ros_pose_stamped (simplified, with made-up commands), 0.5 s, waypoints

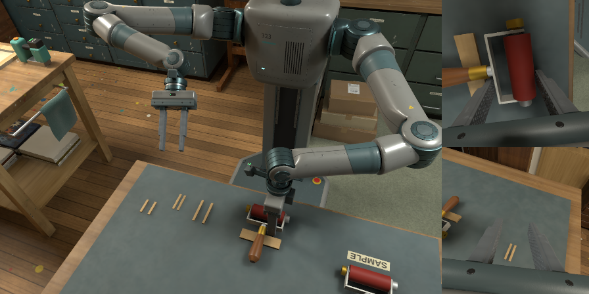R 605 -201 234, 79 23 -57, 28 -96 0, 46. L 617 122 27, 1 0 -100, -100 -3 -1, 71. Camera 1150 227 915, -62 -31 -72, -37 93 -7
right_pose: {position: {x: 0.6049, y: -0.2010, z: 0.2340}, orientation: {x: -0.878, y: -0.124, z: -0.457, w: 0.066}}
right_gripper: {position: 0.0460}
left_pose: {position: {x: 0.6174, y: 0.1220, z: 0.0270}, orientation: {x: -0.717, y: 0.697, z: -0.004, w: 0.001}}
left_gripper: {position: 0.0707}

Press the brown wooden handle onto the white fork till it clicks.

right_pose: {position: {x: 0.6052, y: -0.2003, z: 0.2339}, orientation: {x: -0.878, y: -0.124, z: -0.457, w: 0.067}}
left_pose: {position: {x: 0.6168, y: 0.1237, z: 0.0599}, orientation: {x: -0.717, y: 0.697, z: -0.004, w: 0.001}}
